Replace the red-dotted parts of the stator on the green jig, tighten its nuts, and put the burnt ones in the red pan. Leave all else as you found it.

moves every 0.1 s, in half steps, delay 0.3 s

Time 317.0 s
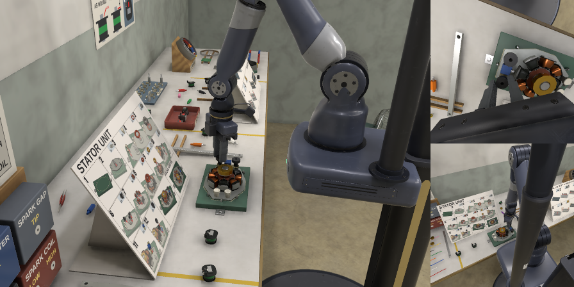C527 R506655532500600501515501401025e524513527

R502498499500620500500
R502498499500620502500
R502498499498618501500
R500498498498618500500
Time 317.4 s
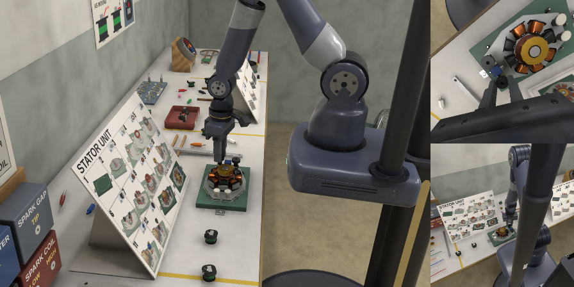C527 R506655532500600501441501419025e524513527

R500498498498620500500
R500498498500618502500
R500498498500620502500
R500498498500616500500
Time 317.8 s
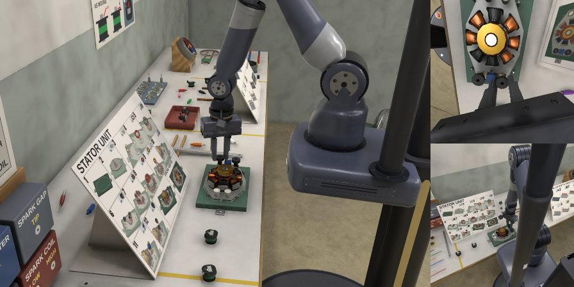C527 R506655532500600500400500495025e524513527

R500498498500620502500
R500498498500618502500
R500498500498620501500
R500498500500564500515
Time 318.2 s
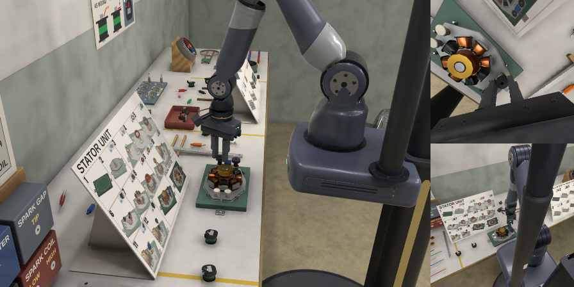C527 R506655532500600501433500575025e524513527

R500498500500472500506
R500498500500404500500
R502500500500386500500
R502500500500380500500
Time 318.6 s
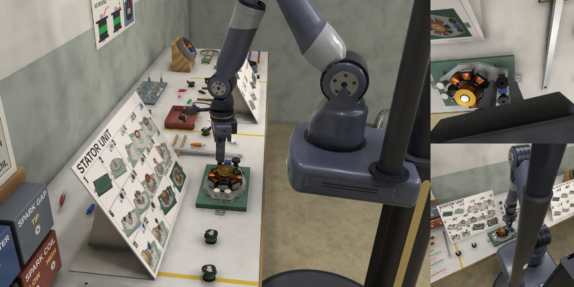C527 R506655532500600501486499599029e524513527

R502500500500380500500
R502498500500380500500
R502498500500382500500
R500500500500382500500
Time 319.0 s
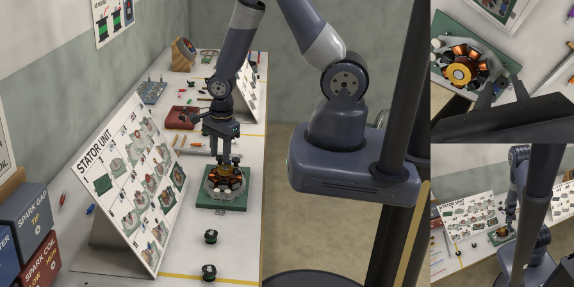C527 R506655532500600501416500554038e524513527

R500500500500380500500
R502500500500382500500
R502498500500384500500
R502498500500382500500
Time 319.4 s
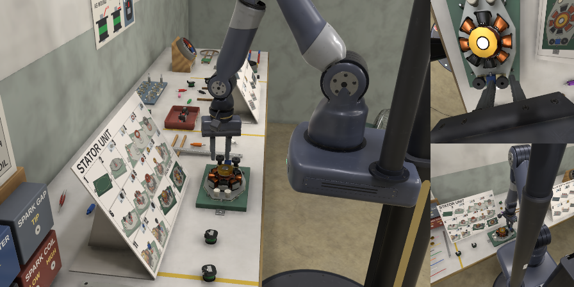C527 R506655532500600500405500468031e524513527

R502500500500382500500
R502500500500384500500
R500498500502382500500
R500498500502382500500
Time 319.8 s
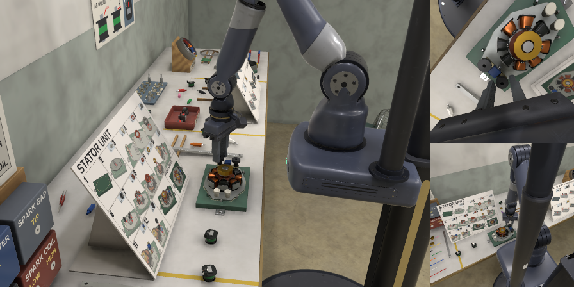C527 R506655532500600500465500406031e524513527

R502500500500380500500
R502500500500380500500
R502500500500382500500
R502498500500384500500
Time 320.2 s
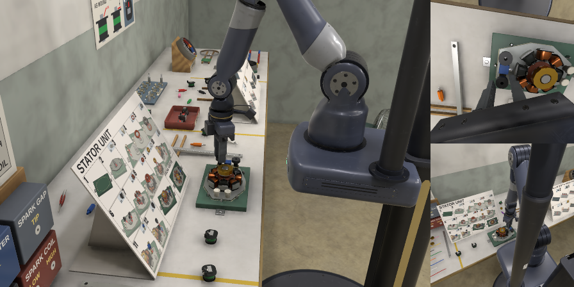C527 R506655531500600500552500414031e524513527

R500498500502384500500
R500500500502382500500
R502500500500380500500
R502498500500382500500
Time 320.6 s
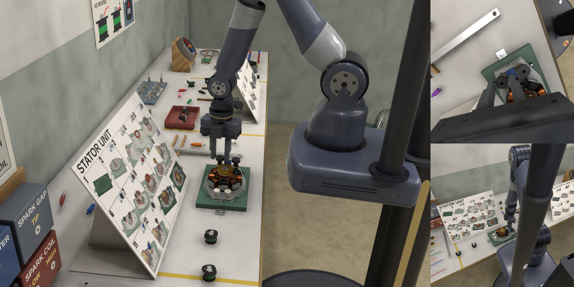C527 R506655531500600500600500497031e524513527

R502498500500382500500
R502500500500410500500
R500500502500456500500
hold
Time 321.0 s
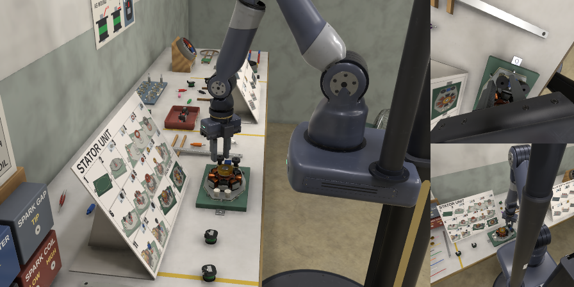C527 R506655531500600500572500569031e524513527

hold
hold
R502500500500500502490
hold
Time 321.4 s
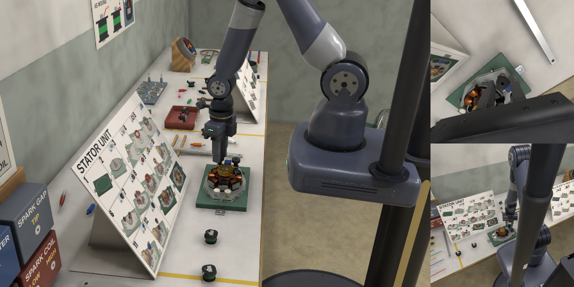C527 R506655532500600500548500588031e524513527

R502500499500500500500
hold
R502500499500526500500
R502500499500574500500
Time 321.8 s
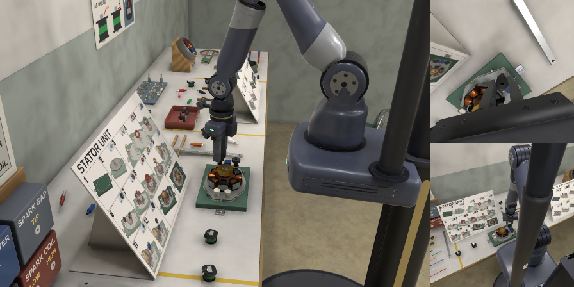C527 R506655532500600500548500588025e524513527

R502500499498606500500
R502500499498620500500
R502500499498622500500
R502500499500620500500
